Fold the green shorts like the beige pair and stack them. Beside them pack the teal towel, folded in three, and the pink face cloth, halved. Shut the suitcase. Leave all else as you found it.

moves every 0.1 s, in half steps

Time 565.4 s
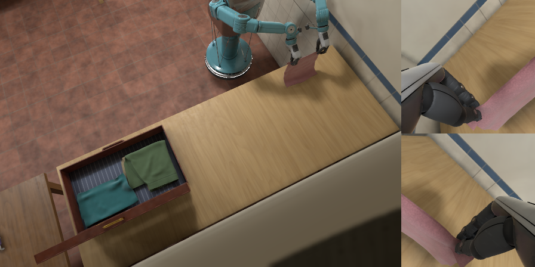C571 R636859492503600494541493409000t515537626i522552626m506550625e551812527 L680859512503600494459507591000t515464626i521449626m506449626e674830608

R490438495494494497500 L488440499494494497500
R488440497496492498500 L486440502496492498500
R486440497496492498500 L481440506496492500500
R484440496496492498500 L479438510496492500500
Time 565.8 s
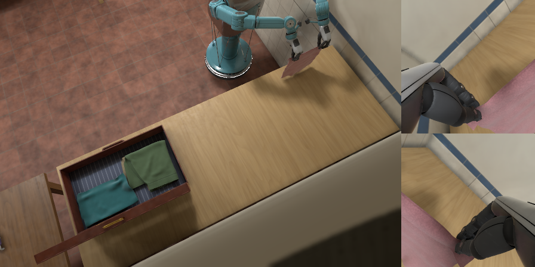C571 R634847491505599491545490411000t515537626i522552626m506550625e547807527 L677847512505599491455510589000t515464626i521449626m506449626e672823608

R484440498496492498500 L476440514496492498500
R484440498496494498500 L474440513496494496500
R484442500494494497500 L477440512496494498500
R484440500494494497500 L479442512496494498500
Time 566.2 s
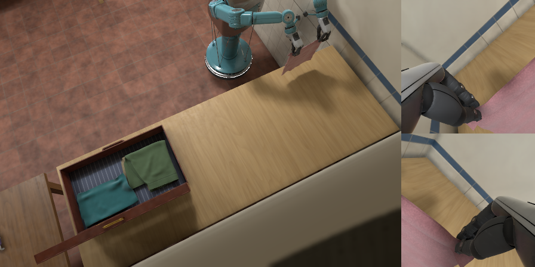C571 R631833491508599488550485415000t515537626i522552626m506550625e543802528 L672833515507599488450514585000t515464626i521449626m506449626e670816608

R484440502496494498500 L479442512496492498500e483466504
R484442502496494498500e485476510 L479442512494492497500e483462504
R486450502496494498500 L481448510496494498500
R488456503496494498500 L483456508496496498500
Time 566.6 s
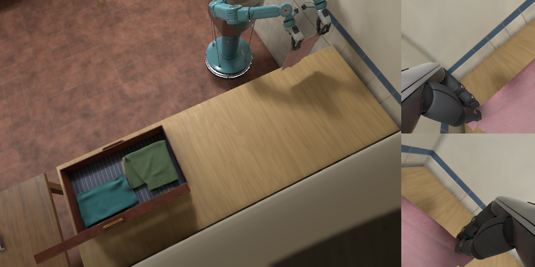C571 R627821491510598485553482418000t516537626i522552626m506550625e540798530 L667821517510598485446518582000t515464626i521449626m506448626e666809609

R490468503 L489468507
R494478501498498500500 L491478505498498498500
R498488502 L496488504
R498496500
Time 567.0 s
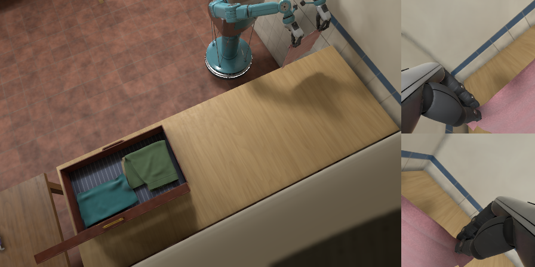C571 R626815491511598484555480419000t516537626i522552626m506550625e538796531 L665815518511598483445520581000t515464626i521449626m506448626e665807609

hold
hold
hold
hold
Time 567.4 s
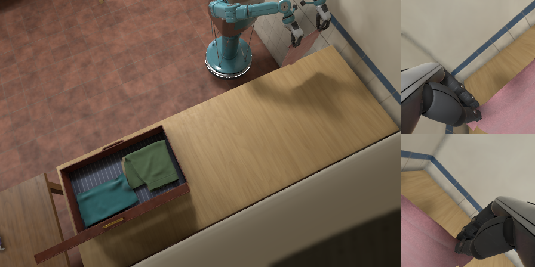C571 R626815491511598484555480419000t516537626i522552626m506550625e538796531 L665815518511598483445520581000t515464626i521449626m506448626e665807609

hold
hold
hold
hold
